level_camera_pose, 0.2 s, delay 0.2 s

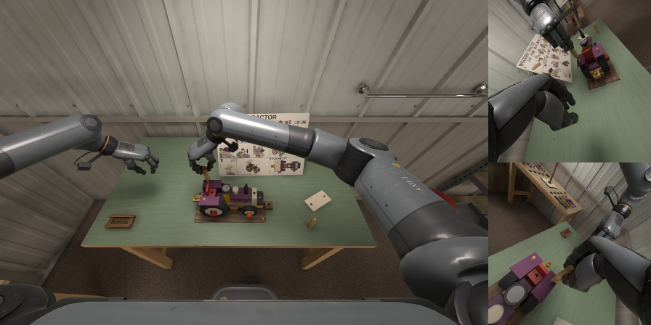R -143 490 381, 0 100 -1, -97 0 -23, 8, tips 16 34 123, 25 61 125, 6 56 124, -14 43 56. L -365 516 394, 1 100 1, -94 1 -34, 15, tips 17 -31 124, 25 -63 124, 6 -62 124, -13 -40 67. Base. Head 0 50. Camera 1528, 0 77 64, 100 0 0
R464622345500600499403500477008t500500500i500500500m500500500r500500500 L409629348501600501406501466015t500500500i500500500m500500500r500500500 B500500500 E500500

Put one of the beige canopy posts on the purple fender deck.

R464623345500600498403500477000t502512497i499491497m500497499 L409629348501600501406501466016t500501500
